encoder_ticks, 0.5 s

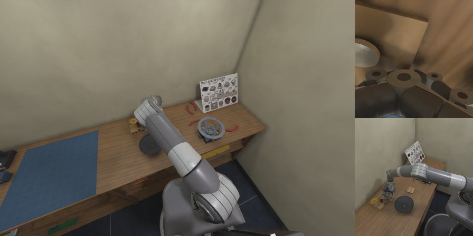R joints -33 70 -34 69 44 83 113, 668 287 27, -18 44 -88, -93 -38 0, 7, tips 0 -26 166, 30 -54 61, 0 4 173, -30 -55 58. Torso joints 818. Base. Camera 16 141 864, 64 -13 -75, -20 -98 0
1671,2846,1658,2836,2549,2993,3329,7,0,-26,166,30,-54,61,0,4,173,-30,-55,58,818,0,0,2048

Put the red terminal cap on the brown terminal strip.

1675,2852,1657,2819,2545,2999,3336,0,0,-23,165,30,-53,61,0,0,172,-30,-54,58,818,0,0,2048
